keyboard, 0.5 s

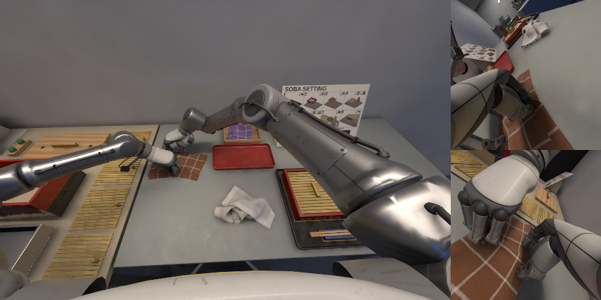R -243 611 490, -3 100 -3, -100 -3 2, 48, tips 13 18 135, 25 83 135, 6 83 136, -11 83 132. L -246 616 390, 3 99 14, -100 3 2, 0, tips 17 -41 134, 25 -57 135, 7 -59 136, -11 -54 131. Base. Head -3 50. Camera 1452, 0 77 64, 100 0 0

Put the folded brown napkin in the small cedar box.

R> a1 f2 k1 x8 thumb 0 1 0 index 0 -1 0 middle 0 -1 0
